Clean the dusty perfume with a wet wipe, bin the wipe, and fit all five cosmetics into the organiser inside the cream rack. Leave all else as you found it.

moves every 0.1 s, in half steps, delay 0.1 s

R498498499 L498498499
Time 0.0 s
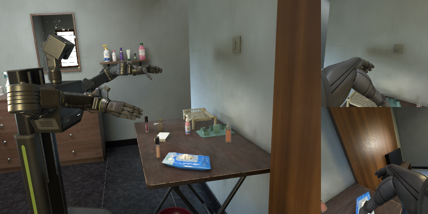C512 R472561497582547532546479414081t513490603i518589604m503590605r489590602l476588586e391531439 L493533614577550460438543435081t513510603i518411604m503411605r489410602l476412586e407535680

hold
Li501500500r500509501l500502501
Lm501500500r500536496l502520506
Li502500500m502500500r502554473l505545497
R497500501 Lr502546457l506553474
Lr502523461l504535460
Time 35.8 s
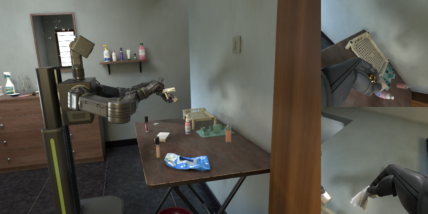C512 R501554593572539557543410508000t514533606i514545606m505536558r492535551l482534546e455558490 L520577640547514413439434457014t513476604i520449605m505449605r491464547l482465543e422576705

R479504476498504486500 L484482386473496504500
R490502488499502493500 L485484407476496503500
L489488443
L493494474
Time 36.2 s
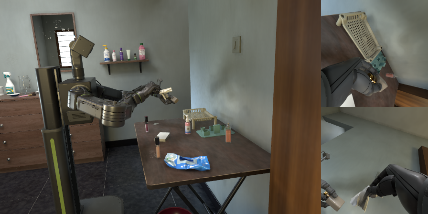C512 R497554588578531555533406508000t514533606i514545606m505536558r492535551l482534546e451560487 L518574619549500413441426467014t513476604i520449605m505449605r491464547l482465543e429582696

hold
hold
hold
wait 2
R497500501
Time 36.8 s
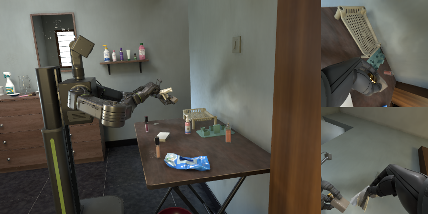C512 R497555588578531555532406508000t514533606i514545606m505536558r492535551l482534546e451560487 L517573616549498413441425469014t513476604i520449605m505449605r491464547l482465543e430583694

L498500504
hold
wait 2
R511514510 L498498499499502502500
R525528522 L497496501501504503500
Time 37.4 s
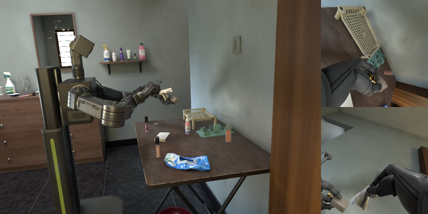C512 R497555588578531555532406508000t514533606i514545606m505536558r492535551l482534546e451560487 L517573616549498413441425469014t513476604i520449605m505449605r491464547l482465543e430583695

R539544534 L499496502503506504500t500482494i499508497m500510495
R547548540 L498496504504506505500
R549546545 L498496504506508505500
R547540549e536522552 L498494504506508505500
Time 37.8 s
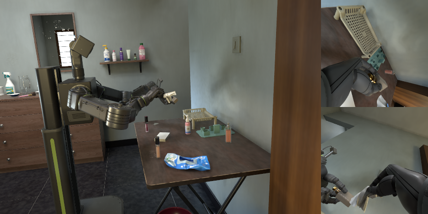C512 R503561593578531555532406508000t514533606i514545606m505536558r492535551l482534546e455564492 L517573616547500412442424470014t513476604i520449605m505449605r491464547l482465543e431582695

R545530552e537514555 L498494504506508505500
R543520552 L497496501506508505500
R535512545 L497496501505506503500
R528504537 L497498501505504503500
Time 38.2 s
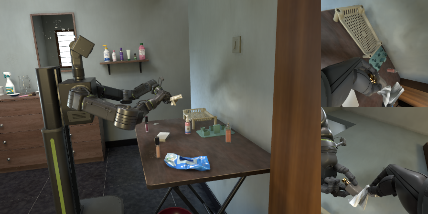C512 R512568602578531555532406508000t514533606i514545606m505536558r492535551l482534546e461568502 L517573617542505409443423470014t512476604i520449605m505449605r491464547l482465543e432579695

R523494525
R519486515 L498496499502502501500
R504492509
R487504503
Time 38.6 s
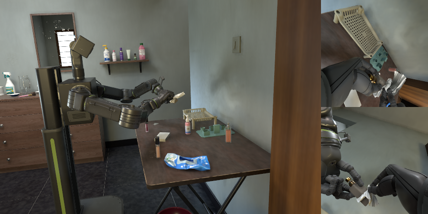C512 R517568608578531555532406508000t514533605i514545606m505536558r492535551l482534546e464569507 L517573617540508409444423469014t512476604i520449605m505449605r491464547l482465543e432578695

R476514499
R477516493
R493506492
R510494494e502488496
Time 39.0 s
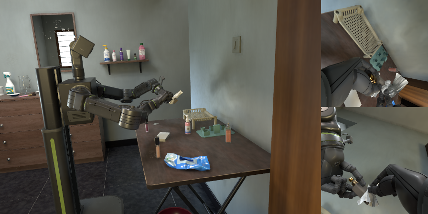C512 R514569608578531555532406508000t513533605i514545606m505536558r492535551l482534546e464570507 L517573617540508409444423469014t512476604i520449605m505449604r491464547l482465543e433578695

R521484502
R520482508
R504492509
R487504504
